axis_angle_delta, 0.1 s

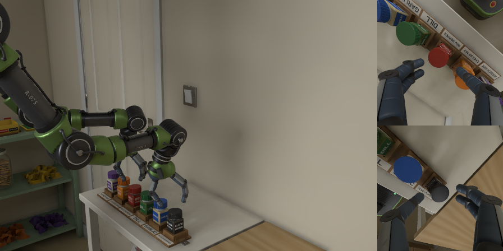R 616 -197 982, 22 -18 -96, 73 -63 29, 62, tips 0 -41 146, 12 39 146, -12 38 146. L 617 59 982, 11 -18 -98, -51 83 -21, 62, tips 0 40 146, 12 -39 146, -12 -39 146. Base. Camera -120 -1217 1596, 60 75 -27, 78 -62 -1

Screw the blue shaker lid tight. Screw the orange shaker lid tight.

right position: -0.1 1.7 0.1; rotation: -0.04 -0.07 1.00 37.6; gripper: 6.2; thumb: 0.0 0.0 0.0; index: 0.0 0.0 0.0; middle: 0.0 0.0 0.0
left position: -0.2 1.7 0.0; rotation: -0.05 -0.05 1.00 37.1; gripper: 6.2; thumb: 0.0 0.0 0.0; index: 0.0 0.0 0.0; middle: 0.0 -0.1 0.0
